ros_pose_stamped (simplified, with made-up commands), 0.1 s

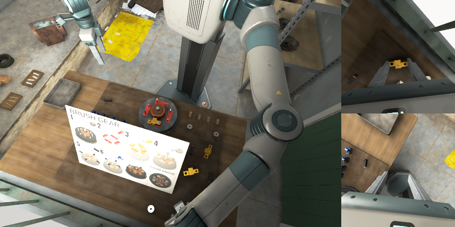R 435 -271 153, 0 0 -100, -76 -65 0, 72. L 755 433 26, 0 0 -100, 93 -36 0, 62. Base. Camera 729 333 746, -37 -23 -90, -58 81 3
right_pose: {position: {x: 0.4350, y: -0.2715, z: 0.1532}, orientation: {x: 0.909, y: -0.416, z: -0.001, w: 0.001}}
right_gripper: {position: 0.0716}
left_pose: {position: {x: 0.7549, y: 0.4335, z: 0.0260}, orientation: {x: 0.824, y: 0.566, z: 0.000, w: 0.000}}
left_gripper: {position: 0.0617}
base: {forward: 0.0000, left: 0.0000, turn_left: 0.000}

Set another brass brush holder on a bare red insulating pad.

right_pose: {position: {x: 0.4351, y: -0.2715, z: 0.1531}, orientation: {x: 0.909, y: -0.416, z: -0.001, w: 0.000}}
left_pose: {position: {x: 0.7532, y: 0.4331, z: 0.0422}, orientation: {x: 0.823, y: 0.568, z: 0.000, w: 0.000}}
left_gripper: {position: 0.0516}
